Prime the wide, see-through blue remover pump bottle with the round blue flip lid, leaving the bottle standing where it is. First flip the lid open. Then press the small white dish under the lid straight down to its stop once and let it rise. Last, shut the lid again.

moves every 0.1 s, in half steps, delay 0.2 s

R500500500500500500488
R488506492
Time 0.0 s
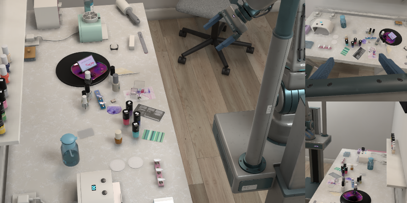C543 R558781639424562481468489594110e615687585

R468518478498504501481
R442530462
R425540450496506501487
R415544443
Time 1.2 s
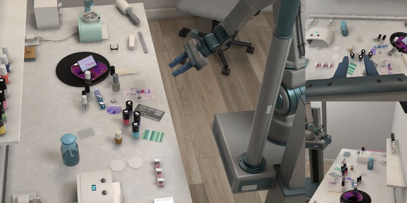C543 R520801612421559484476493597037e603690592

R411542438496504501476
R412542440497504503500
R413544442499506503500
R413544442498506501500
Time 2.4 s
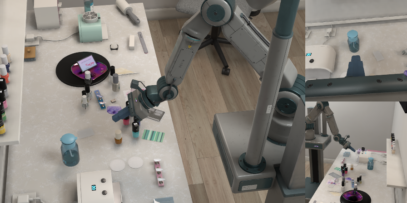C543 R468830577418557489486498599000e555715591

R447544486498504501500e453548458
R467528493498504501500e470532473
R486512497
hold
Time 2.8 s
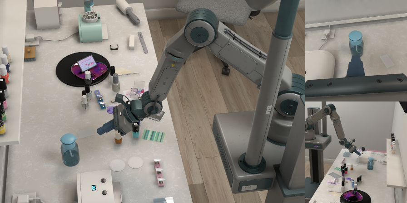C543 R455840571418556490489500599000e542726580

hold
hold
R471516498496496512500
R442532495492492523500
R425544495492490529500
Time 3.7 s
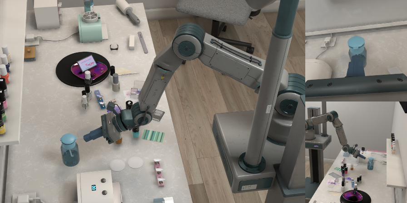C543 R442848570410541484484503599000e533744583

R489496500
R497488499
R501482502
R500476500
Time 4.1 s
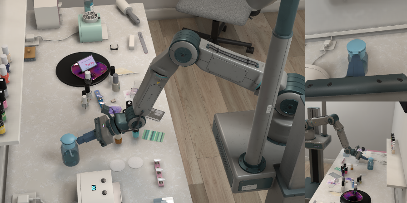C543 R436849569409538482482503598000e531749584

R496472500
R487466499500502496500
R478462498503504486500
R466456496505506479500
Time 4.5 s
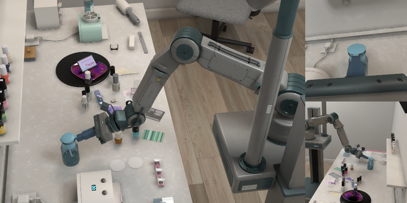C543 R436845569409538482482503598000e532746584

R457456495506506476500
R447470497505506474500e501484463
R445484496507506474500e491504461
R451498496506506478500e486518471
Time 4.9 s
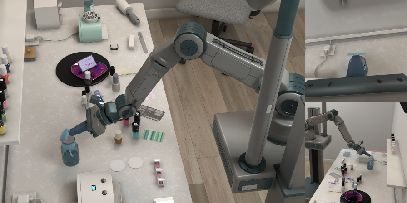C543 R429837569414549487486503599000e534739580

R465504499504504483500e486524486
R481508501503504490500e491518493
R491502499502502495500e495510498
Re499502496
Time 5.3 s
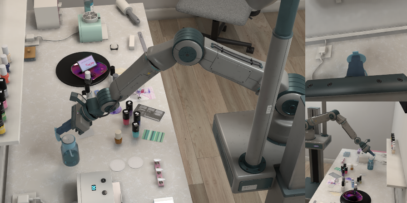C543 R420836568422562491489501599000e532741574

R501500502
hold
hold
R522504502499500498500
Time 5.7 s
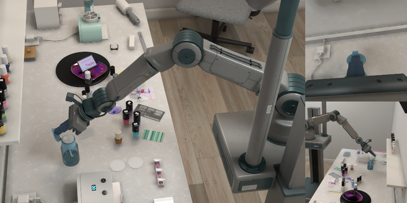C543 R419836568424564493490500600000e531743574

R544512502500500496500e508474482
R548520503502500493500e508478482
R537528502501500491500e503492490
R519532503e497506499
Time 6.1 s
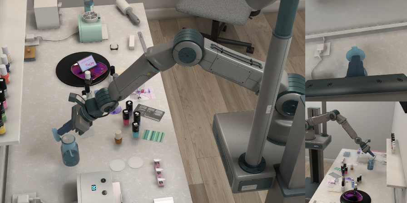C543 R423837568424565493490500600000e532740573

R507526502e493514498
R502524499
R500524500
R498522501
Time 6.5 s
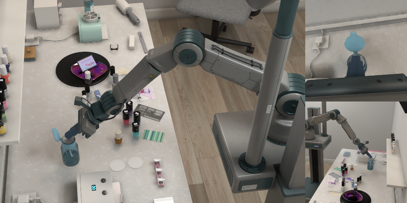C543 R427843569427568493490500600000e532740571

R500520500
R500516500
hold
hold
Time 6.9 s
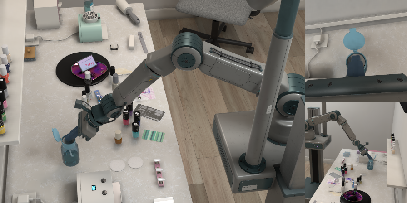C543 R427846569426567493490500600000e531743570

R502494499
R502468499499498498500
R493430498499498503500
R482406498500500504500
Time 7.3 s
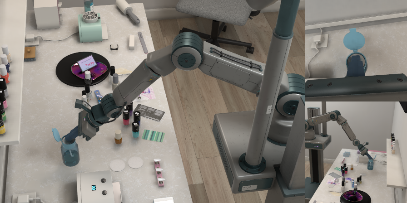C543 R427845569427567493490500600000e531742570

R461408494500500506500
R440432494
R427472494499500503500
R428502496
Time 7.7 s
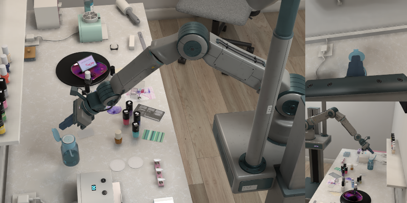C543 R422828568424565492490500599000e535735574

R449532496
R471546498
R494536500
R508514499
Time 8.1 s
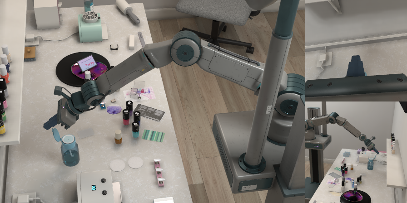C543 R409830567424565492490500599000e531747580

R523494499
R537484501
R546482503
R552484506501500497500
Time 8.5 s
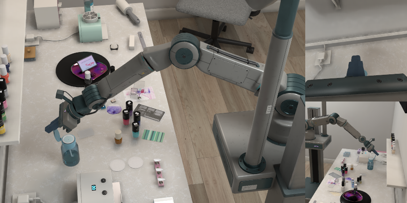C543 R412832567424564492490500599000e530749579

R556498506502500493500
R555512504
R553534505500500494500
R546548503500500496500e500496483
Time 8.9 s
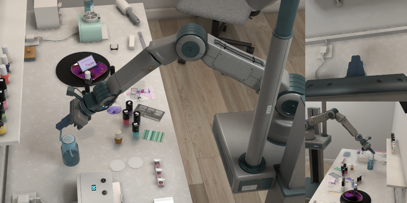C543 R422830568425566492490500599000e534737575

R534554504e492510486
R520550503e488518485
R506536500e489520489
R500524500e491516495
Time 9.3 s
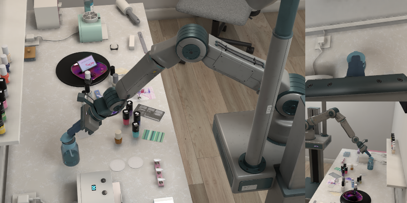C543 R430839569427568492490500599000e535736572

Re495510498
R502510499
hold
hold
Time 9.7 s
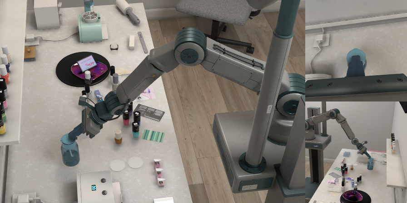C543 R430842569426567492490500599000e533738570

hold
R504486500501500497520
R512460502499500498540
R529428504499500503540
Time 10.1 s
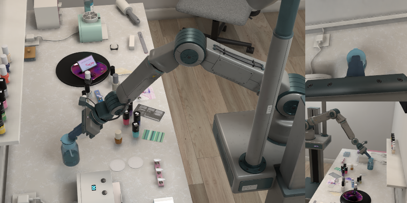C543 R430842569426567492490500599003e533738570

R555416504500500504540
R577418504500500506540
R582432507500500506530
R558460505
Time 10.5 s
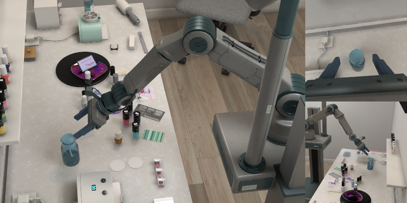C543 R438829570425566492490500599094e539727570

hold
R502500499
hold
hold
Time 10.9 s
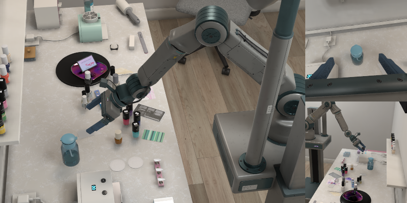C543 R448822571424564492490500599110e547716567

hold
hold
hold
hold
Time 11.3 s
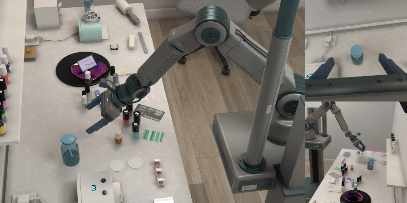C543 R448822571424564492490500599110e547716567

hold
hold
R500500500
hold
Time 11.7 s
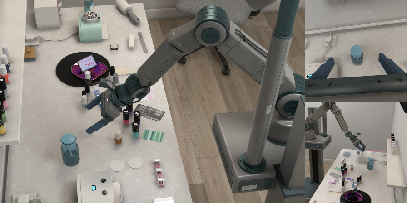C543 R448822571424564492490500599110e547716567

hold
hold
hold
hold
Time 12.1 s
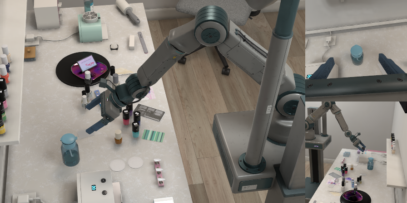C543 R448822571424564492490500599110e547716567

done
